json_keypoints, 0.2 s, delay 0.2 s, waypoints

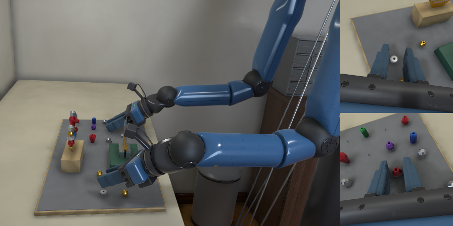R 638 -146 31, 84 4 -54, 4 -100 0, 28. L 582 243 66, 77 -29 -56, -35 -94 0, 28. Camera 474 943 514, -3 -93 -36, -100 0 9
{"right": {"points": [537.3, -150.5, 95.9, 637.3, -122.4, 31.2, 639.1, -170.2, 31.0]}, "left": {"points": [488.9, 278.4, 133.9, 573.0, 220.7, 66.2, 590.1, 265.9, 66.2]}}

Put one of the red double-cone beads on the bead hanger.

{"right": {"points": [537.0, -149.8, 96.5, 637.3, -135.9, 31.3, 638.1, -155.9, 31.3]}, "left": {"points": [488.7, 278.5, 134.9, 572.9, 220.8, 67.3, 590.0, 266.0, 67.3]}}
